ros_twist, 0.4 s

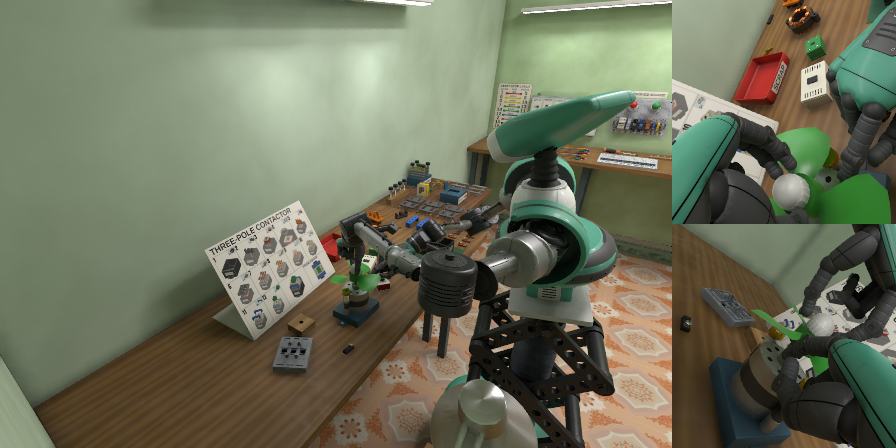R 429 117 899, 30 29 -91, 63 66 42, 0, tips 33 78 94, 29 110 121, 5 40 64, -10 37 58, -22 37 55. L 495 182 972, 1 0 -100, -51 86 0, 35, tips 15 -22 124, 24 -72 126, 6 -72 125, -10 -40 66, -21 -39 59. Base. Camera 112 1028 1578, 42 -79 -44, -89 -45 -4

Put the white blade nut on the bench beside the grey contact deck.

right_twist: {linear: {x: 0.000, y: 0.000, z: 0.000}, angular: {x: 0.00, y: 0.00, z: 0.00}}
right_gripper: {position: 0.000}
right_thumb: {thumb_x: 0.000, thumb_y: 0.000, thumb_z: 0.000}
right_index: {index_x: 0.000, index_y: 0.000, index_z: 0.000}
right_middle: {middle_x: 0.000, middle_y: 0.000, middle_z: 0.000}
right_ring: {ring_x: 0.000, ring_y: 0.000, ring_z: 0.000}
right_little: {little_x: 0.000, little_y: 0.000, little_z: 0.000}
left_twist: {linear: {x: -0.001, y: -0.002, z: 0.000}, angular: {x: 0.01, y: 0.01, z: -1.96}}
left_gripper: {position: 0.035}
left_thumb: {thumb_x: 0.000, thumb_y: 0.000, thumb_z: 0.000}
left_index: {index_x: 0.000, index_y: 0.000, index_z: 0.000}
left_middle: {middle_x: 0.000, middle_y: 0.000, middle_z: 0.000}
left_ring: {ring_x: 0.000, ring_y: 0.000, ring_z: 0.000}
left_little: {little_x: 0.000, little_y: 0.000, little_z: 0.000}
cmd_vel: {linear: {x: 0.000, y: 0.000}, angular: {z: 0.000}}
